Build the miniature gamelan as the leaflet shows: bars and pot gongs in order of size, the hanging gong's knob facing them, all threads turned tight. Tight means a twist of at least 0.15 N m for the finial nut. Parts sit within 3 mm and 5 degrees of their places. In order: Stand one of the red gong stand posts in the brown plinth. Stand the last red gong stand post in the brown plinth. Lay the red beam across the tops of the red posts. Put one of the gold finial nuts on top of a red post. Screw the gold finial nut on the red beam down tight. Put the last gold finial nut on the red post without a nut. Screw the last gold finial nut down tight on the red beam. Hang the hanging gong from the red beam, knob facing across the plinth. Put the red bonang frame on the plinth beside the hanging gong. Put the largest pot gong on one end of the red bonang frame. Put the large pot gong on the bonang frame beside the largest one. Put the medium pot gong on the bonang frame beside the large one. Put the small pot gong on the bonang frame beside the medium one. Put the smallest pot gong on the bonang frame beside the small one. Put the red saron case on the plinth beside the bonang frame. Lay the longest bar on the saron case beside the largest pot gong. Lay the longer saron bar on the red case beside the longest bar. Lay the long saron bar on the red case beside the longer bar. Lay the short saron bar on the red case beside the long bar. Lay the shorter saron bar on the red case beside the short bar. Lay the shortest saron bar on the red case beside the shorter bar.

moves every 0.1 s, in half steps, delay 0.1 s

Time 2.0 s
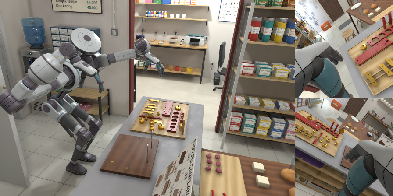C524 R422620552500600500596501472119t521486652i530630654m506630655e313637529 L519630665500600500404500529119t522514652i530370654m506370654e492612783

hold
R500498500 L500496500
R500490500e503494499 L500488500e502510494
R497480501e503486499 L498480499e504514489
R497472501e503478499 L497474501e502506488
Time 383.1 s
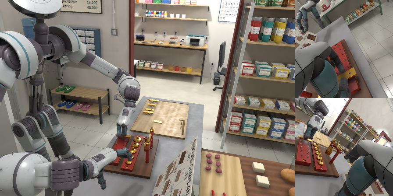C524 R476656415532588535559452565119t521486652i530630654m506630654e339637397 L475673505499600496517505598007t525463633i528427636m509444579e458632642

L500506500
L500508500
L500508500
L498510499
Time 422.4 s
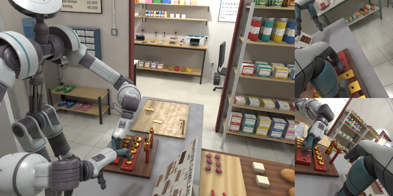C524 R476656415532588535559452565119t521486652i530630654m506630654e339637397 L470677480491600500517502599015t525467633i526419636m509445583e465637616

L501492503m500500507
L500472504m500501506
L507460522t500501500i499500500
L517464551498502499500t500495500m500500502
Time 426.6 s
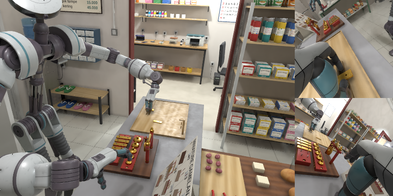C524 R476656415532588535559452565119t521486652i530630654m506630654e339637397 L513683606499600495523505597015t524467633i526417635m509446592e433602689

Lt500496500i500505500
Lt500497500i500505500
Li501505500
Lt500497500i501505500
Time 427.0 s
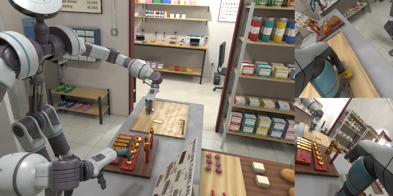C524 R476656415532588535559452565119t521486652i530630654m506630654e339637397 L513683606499600495523505597009t524463633i526423635m509446592e433602689

Lt500501499i500501499
Lt500498498i500503498m500500498
Lm500500496
Lt501496499i501504499
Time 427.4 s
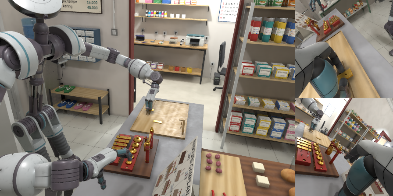C524 R476656415532588535559452565119t521486652i530630654m506630654e339637397 L513683606499600495523505597007t524463633i527426635m509445592e433602689

L500496500m500500496
L500488500t501495499i501505499m500500496
L500478500t501494498i501506498m500500496
L500472500t501493498m500500496
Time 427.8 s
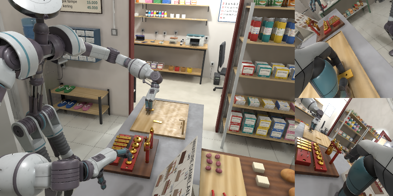C524 R476656415532588535559452565119t521486652i530630654m506630654e339638397 L513682606499600495523505597007t524463633i527426636m509445587e433601690

L500472500t501492497i501507497m500500497
L500476500
L500484500t501491497i501509496m500499497
hold
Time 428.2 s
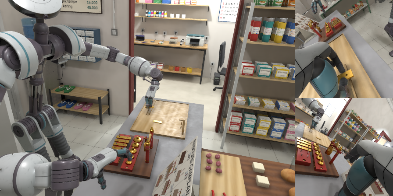C524 R476656415532588535559452565119t521486652i530630654m506630654e339637397 L513676606499600495523505597006t524463634i527426636m509445583e433599691

hold
hold
L495490485t501490496m500500498
L489482466
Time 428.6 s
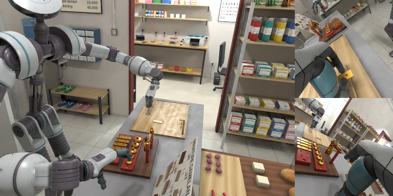C524 R476656415532588535559452565119t521486652i530630654m506630654e339637397 L513676606499600495523505597007t524463634i527427636m509444580e432599691

L483482442
L475486424
L470490409501498503500e520516480
L469492401e526520476
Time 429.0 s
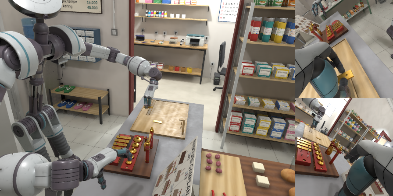C524 R476656415532588535559452565119t521486652i530630654m506630654e339637397 L509672594499600496523505597007t524463634i527427636m509444578e434600689

L467494395
L466496397499500502500
L466494397499498502500
L466496397
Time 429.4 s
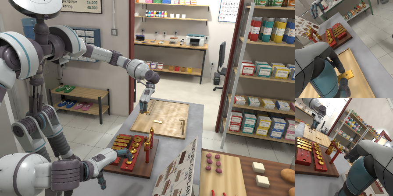C524 R476656415532588535559452565119t521486652i530630654m506630654e339638397 L502671572497600497522504598007t524463634i527427636m509444578e440606682

L466498397
L467496395502500501500e538530446
L467496395501498503500e539530442
L467496395e536532439
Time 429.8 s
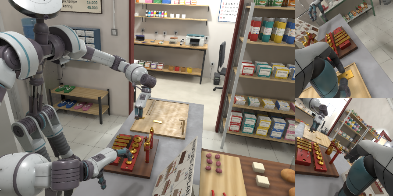C524 R476656415532588535559452565119t521486652i530630654m506630654e339637397 L495671550496600498521503598007t524463634i527427636m509444578e448614671

L464500398
L466494397500500500500
L466496397
L466498397499498502500
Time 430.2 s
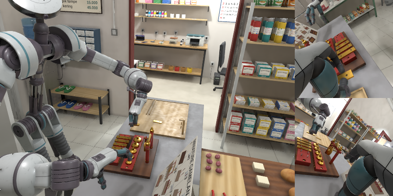C524 R476656415532588535559452565119t521486652i530630654m506630654e339637397 L487670528495600498520503598007t524463634i527427636m509444578e456621657

L466496397499498502500
L466496397
L466496397500498500500
L466496399e527518412
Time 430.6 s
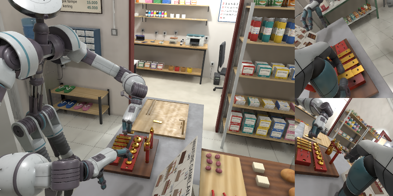C524 R476656415532588535559452565119t521486652i530630654m506630654e339637397 L480669505493600499519503598007t524463634i527427636m509444578e462628639

L468498404500500500500
L473500415500500500500
L475502424499498502500
L478502434
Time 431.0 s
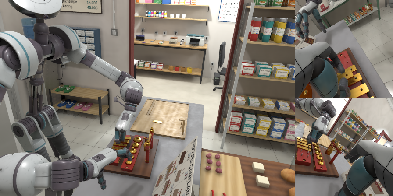C524 R476656415532588535559452565119t521486652i530630654m506630654e339637397 L472669483492600500518501598007t524463634i527427636m509444578e467633616

L481508448
L485510460
L492514476
L496516488500500500500
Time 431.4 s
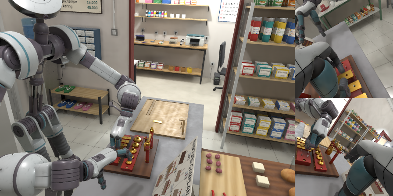C524 R476656415532588535559452565119t521486652i530630654m506630654e339637397 L469671473492600500518502598007t524463634i527427636m509444578e468635609

hold
L500502500
hold
hold
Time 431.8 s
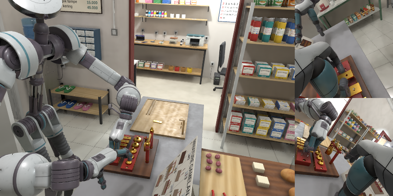C524 R476656415532588535559452565119t521486652i530630654m506630654e339637397 L468673471492600500518502598007t524463634i527427636m509444578e467636607

L500502500501500503500
L500504500505500504500
hold
hold
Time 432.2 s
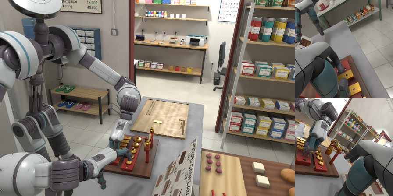C524 R476656415532588535559452565119t521486652i530630654m506630654e339637397 L468673471490599502518500598007t524463634i527427636m509444578e467636606

hold
L497500501502502501500
L497502501
L500504500
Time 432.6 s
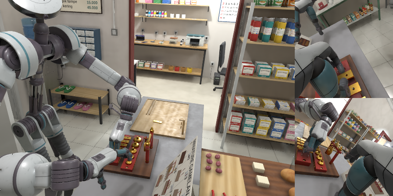C524 R476656415532588535559452565119t521486652i530630654m506630654e339638397 L468673472490599503519499598007t524463634i527427636m509444578e468636606

L500506500
L500508500
L500508500
L500510500
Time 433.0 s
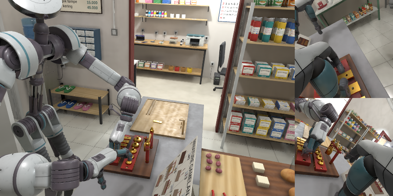C524 R476656415532588535559452565119t521486652i530630654m506630654e339637397 L468675472490599503519499598007t524463634i527427636m509444578e467636606

L500510500
L500508500
hold
L500504500
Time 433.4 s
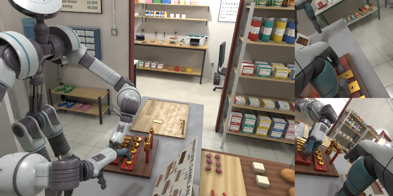C524 R476656415532588535559452565119t521486652i530630654m506630654e339637397 L468677471489599502518500598007t524463634i527427636m509444578e467637606

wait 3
Lt501495498i501504498
Lt500501500i500501500
Li500499500
Lt500501500
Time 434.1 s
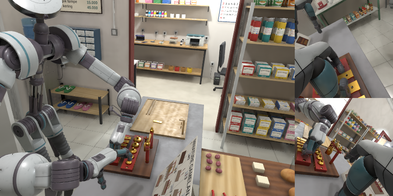C524 R476656415532588535559452565119t521486652i530630654m506630654e339638397 L468677471489599502518500598007t524463634i527427636m509444578e467637606

Lt500501500i500498500
Lt500502500i500497500
Lt500506500i499493500m500500501
L498502499t500509502i498487500m500501507
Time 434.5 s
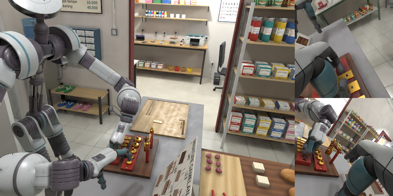C524 R476656415532588535559452565119t521486652i530630654m506630654e339638397 L468677472489599503518499598010t524465634i527425635m509444578e467637606

Lt500508500i498487500m500502509
Li499490500m500502509
L497494501i499494500m500500507
L497476501t500502500m499499505
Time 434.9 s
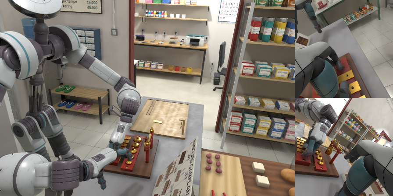C524 R476656415532588535559452565119t521486652i530630654m506630654e339637397 L468677472490599503518499598021t524472634i525414634m509447588e467637606

L508462514t500498499i500499501
L524462539501502498500t500495500i501504501m500500502
L540474564498504499500t500494499i501505500m500500501
L550486583498504499500t500496500i500505500
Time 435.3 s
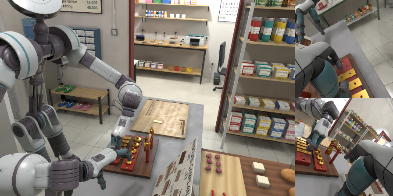C524 R476656415533588536559452565119t521486652i530630654m506630654e339637397 L471670477491600503520499598020t524470633i525413635m508446593e469634609

L555496592498504499500e497474580
L557502592499506497500i500501500
L558502590499506497500
L555504592498504499500
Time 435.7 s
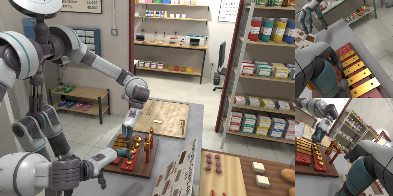C524 R476656415532588535559452565119t521486652i530630654m506630654e339638397 L485669499493600501524501597015t524467633i526417635m508446593e467628630

L555504592498504499500
L555504592499506497500
L557502592499506497500
L557504592
